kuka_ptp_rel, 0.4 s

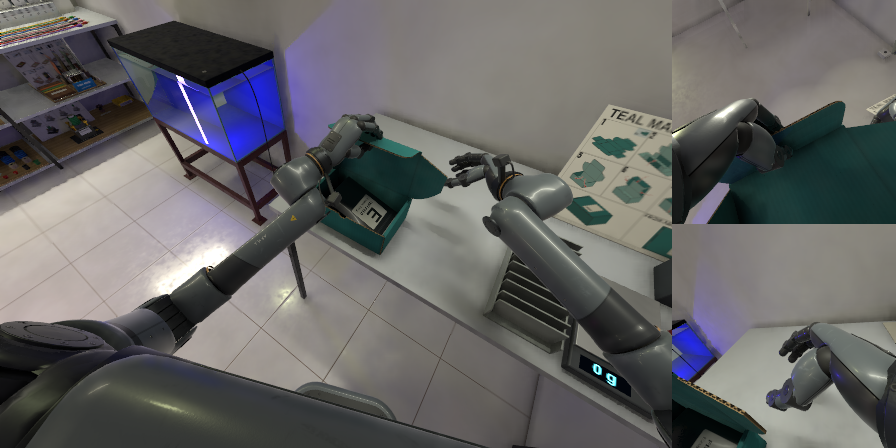R joints 24 48 -32 104 30 -37 89, 676 -151 937, 31 73 -62, 93 -36 4, 58, tips 17 10 123, 27 84 125, 6 84 125, -16 84 121. L joints 15 27 -28 104 1 -1 35, 650 51 1024, 71 -57 -42, -38 19 -90, 0, tips 17 -41 121, 24 -55 123, 6 -55 122, -13 -55 121. Torso joints 631. Base. Camera 122 17 1379, 59 14 -79, 23 -97 0

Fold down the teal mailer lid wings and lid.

R: PTP_REL {A1 -6.10, A2 -1.67, A3 0.90, A4 2.81, A5 2.10, A6 9.45, A7 1.30}
R: GRIP(58.1)
L: PTP_REL {A1 -0.03, A2 -0.10, A3 -0.04, A4 -0.26, A5 0.00, A6 0.21, A7 -0.10}
